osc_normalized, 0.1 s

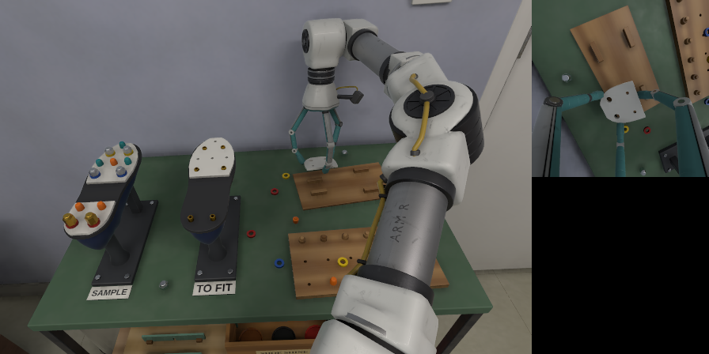R 728 -291 51, -20 0 -98, -65 75 13, 71, tips 0 -43 199, 35 20 199, -37 21 200. Base. Camera 87 -177 590, 74 3 -67, -2 -100 -6

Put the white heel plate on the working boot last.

[-0.032, 0.033, 0.036, 0.017, -0.007, 0.114, 0.36, 0.000, 0.000, 0.000, 0.000, 0.000, 0.000, 0.000, 0.000, 0.000, 0.000, 0.000, 0.000]
